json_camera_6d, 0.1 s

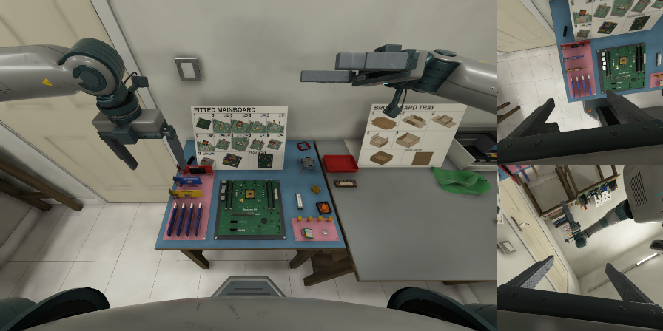R 147 -192 363, -99 6 -14, 15 29 -94, 128. L -253 -3 505, 0 62 79, 100 0 0, 128. Base. Head 0 52. Camera 722, 0 -61 -79
{"right": {"position": [0.147, -0.192, 0.363], "rotation": [0.015, 0.954, 0.298, 0.147, 0.293, -0.945], "gripper": 0.128}, "left": {"position": [-0.253, -0.003, 0.505], "rotation": [-0.002, -0.787, 0.617, 1.000, -0.003, -0.001], "gripper": 0.128}, "base": [0.000, 0.000, 0.000], "head": [-0.001, 0.906]}

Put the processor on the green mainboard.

{"right": {"position": [0.132, -0.126, 0.355], "rotation": [0.236, 0.717, 0.656, 0.283, 0.595, -0.752], "gripper": 0.128}, "left": {"position": [-0.253, -0.003, 0.505], "rotation": [-0.002, -0.788, 0.616, 1.000, -0.004, -0.002], "gripper": 0.128}, "base": [0.000, 0.000, 0.000], "head": [-0.001, 0.905]}
